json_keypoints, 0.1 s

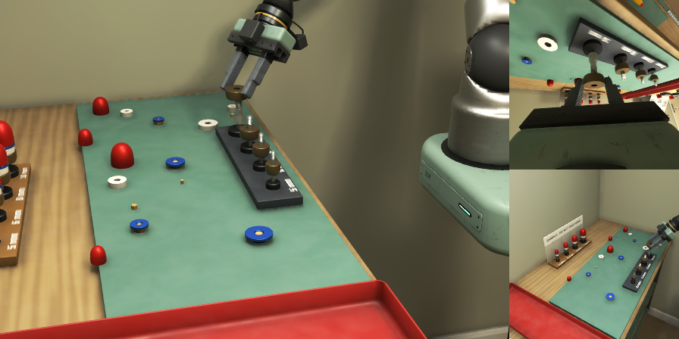R 442 -185 975, 55 37 -75, -56 83 0, 40. Camera 738 1160 1435, -22 -89 -41, -97 24 -1
{"arm": {"points": [375.4, -229.2, 1064.7, 458.4, -209.8, 975.1, 424.7, -159.8, 975.0]}}

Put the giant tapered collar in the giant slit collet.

{"arm": {"points": [374.5, -230.1, 1064.0, 454.5, -205.3, 974.5, 426.0, -163.7, 974.7]}}
